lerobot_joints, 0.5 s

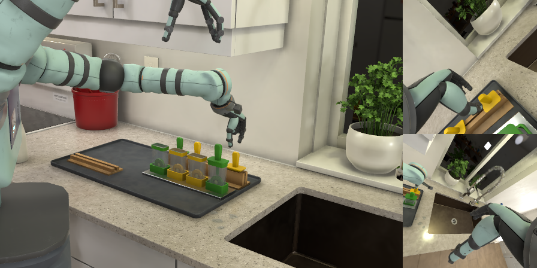R joints 138 44 -92 100 -106 93 -124, 406 14 463, 0 0 -100, 100 0 0, 81, tips 13 -10 103, 18 89 104, 3 90 105. L joints 60 49 -53 72 67 -94 101, 618 335 134, 0 0 -100, -78 -62 0, 21, tips 13 -16 104, 12 -63 105, 5 -37 63. Torso joints 382. Base. Camera 174 -921 563, 25 92 -29, 97 -26 2
{"right_j1.pos": 137.7, "right_j2.pos": 44.4, "right_j3.pos": -91.8, "right_j4.pos": 100.3, "right_j5.pos": -106.1, "right_j6.pos": 92.8, "right_j7.pos": -124.2, "right_grip.pos": 100, "right_thumb_x.pos": 12.6, "right_thumb_y.pos": -10.3, "right_thumb_z.pos": 103.3, "right_index_x.pos": 17.8, "right_index_y.pos": 89.0, "right_index_z.pos": 104.3, "right_middle_x.pos": 3.4, "right_middle_y.pos": 89.6, "right_middle_z.pos": 105.3, "left_j1.pos": 60.0, "left_j2.pos": 49.0, "left_j3.pos": -52.5, "left_j4.pos": 72.5, "left_j5.pos": 66.6, "left_j6.pos": -93.5, "left_j7.pos": 100.8, "left_grip.pos": 26, "left_thumb_x.pos": 12.8, "left_thumb_y.pos": -16.3, "left_thumb_z.pos": 104.0, "left_index_x.pos": 12.3, "left_index_y.pos": -62.6, "left_index_z.pos": 104.9, "left_middle_x.pos": 5.1, "left_middle_y.pos": -36.7, "left_middle_z.pos": 62.6, "t1.pos": 381.7, "forward.pos": 0.0, "left.pos": 0.0, "turn_left.pos": 0.0}

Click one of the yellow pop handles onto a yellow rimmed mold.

{"right_j1.pos": 137.7, "right_j2.pos": 44.4, "right_j3.pos": -91.8, "right_j4.pos": 100.2, "right_j5.pos": -106.1, "right_j6.pos": 92.8, "right_j7.pos": -124.2, "right_grip.pos": 100, "right_thumb_x.pos": 12.6, "right_thumb_y.pos": -10.3, "right_thumb_z.pos": 103.3, "right_index_x.pos": 17.8, "right_index_y.pos": 89.0, "right_index_z.pos": 104.3, "right_middle_x.pos": 3.4, "right_middle_y.pos": 89.6, "right_middle_z.pos": 105.3, "left_j1.pos": 60.0, "left_j2.pos": 48.1, "left_j3.pos": -52.8, "left_j4.pos": 69.8, "left_j5.pos": 65.0, "left_j6.pos": -91.0, "left_j7.pos": 99.0, "left_grip.pos": 26, "left_thumb_x.pos": 12.5, "left_thumb_y.pos": -15.5, "left_thumb_z.pos": 104.0, "left_index_x.pos": 12.2, "left_index_y.pos": -62.4, "left_index_z.pos": 104.8, "left_middle_x.pos": 5.1, "left_middle_y.pos": -36.7, "left_middle_z.pos": 62.4, "t1.pos": 381.7, "forward.pos": -0.1, "left.pos": 0.1, "turn_left.pos": 0.0}
